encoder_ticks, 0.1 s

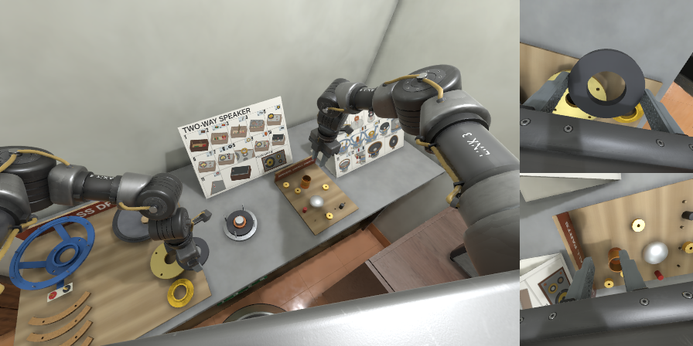R joints 87 22 -125 56 -58 16 18, 638 -321 132, 0 -1 -100, -93 -37 0, 36. L joints 74 23 -113 117 -70 -26 115, 367 164 89, 0 0 -100, -92 -39 0, 99. Torso joints 875. Base. Camera 125 -11 763, 61 -9 -79, -15 -99 0
3039,2297,630,2682,1389,2234,2253,36,2894,2306,768,3374,1247,1758,3361,99,875,0,0,2048

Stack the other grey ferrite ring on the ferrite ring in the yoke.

3039,2298,630,2684,1390,2233,2254,36,2925,2220,773,3281,1258,1818,3365,89,875,0,0,2048
